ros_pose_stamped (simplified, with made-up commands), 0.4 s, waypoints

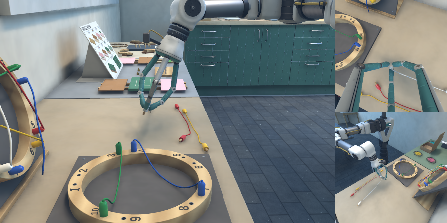R 542 -422 861, 41 19 -90, -6 -97 -23, 9, tips 0 -12 198, 8 5 198, -9 5 198. Base. Camera 506 465 1145, -2 -95 -32, -100 3 0
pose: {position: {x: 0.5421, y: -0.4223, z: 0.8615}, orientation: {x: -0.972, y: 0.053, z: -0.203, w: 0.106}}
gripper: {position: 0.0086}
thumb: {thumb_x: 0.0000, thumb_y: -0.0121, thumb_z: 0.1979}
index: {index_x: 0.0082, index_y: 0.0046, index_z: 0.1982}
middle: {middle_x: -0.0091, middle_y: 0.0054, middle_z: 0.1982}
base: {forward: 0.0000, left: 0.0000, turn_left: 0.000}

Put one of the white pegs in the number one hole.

pose: {position: {x: 0.6199, y: -0.3188, z: 0.9124}, orientation: {x: -0.916, y: -0.016, z: -0.394, w: -0.072}}
gripper: {position: 0.0000}
thumb: {thumb_x: 0.0000, thumb_y: -0.0004, thumb_z: 0.1937}
index: {index_x: -0.0077, index_y: -0.0052, index_z: 0.1913}
middle: {middle_x: 0.0068, middle_y: -0.0043, middle_z: 0.1914}
base: {forward: -0.0001, left: -0.0001, turn_left: 0.000}
